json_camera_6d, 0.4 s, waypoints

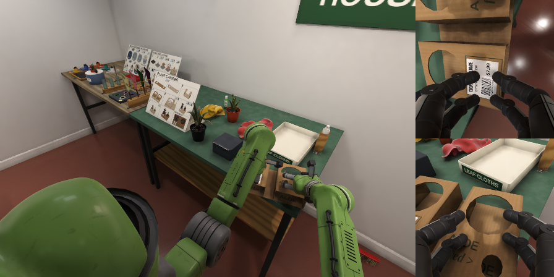R 349 158 765, 5 -3 100, 100 3 -5, 50, tips 18 -33 146, 18 33 146, -18 32 147, -18 -33 146. L 184 144 770, 13 58 81, -35 79 -51, 16, tips 18 17 148, 18 -15 146, -18 -14 147, -18 15 147. Base. Head 42 36. Camera 1526, 0 -81 -58
{"right": {"position": [0.349, 0.158, 0.765], "rotation": [0.030, -0.999, -0.031, 0.998, 0.031, -0.053], "gripper": 0.050, "thumb": [0.018, -0.033, 0.146], "index": [0.018, 0.033, 0.146], "middle": [-0.018, 0.032, 0.147], "ring": [-0.018, -0.033, 0.146]}, "left": {"position": [0.184, 0.144, 0.770], "rotation": [0.929, 0.216, -0.300, -0.348, 0.787, -0.510], "gripper": 0.016, "thumb": [0.018, 0.017, 0.148], "index": [0.018, -0.015, 0.146], "middle": [-0.018, -0.014, 0.147], "ring": [-0.018, 0.015, 0.147]}, "base": [0.000, 0.000, 0.000], "head": [0.734, 0.623]}

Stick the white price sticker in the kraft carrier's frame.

{"right": {"position": [0.349, 0.162, 0.766], "rotation": [0.041, -0.999, -0.011, 0.998, 0.042, -0.053], "gripper": 0.058, "thumb": [0.018, -0.039, 0.146], "index": [0.018, 0.039, 0.146], "middle": [-0.018, 0.045, 0.147], "ring": [-0.018, -0.044, 0.147]}, "left": {"position": [0.184, 0.140, 0.766], "rotation": [0.928, 0.214, -0.304, -0.349, 0.781, -0.517], "gripper": 0.014, "thumb": [0.018, 0.015, 0.147], "index": [0.018, -0.015, 0.147], "middle": [-0.018, -0.015, 0.147], "ring": [-0.018, 0.015, 0.147]}, "base": [0.001, 0.000, -0.001], "head": [0.733, 0.624]}
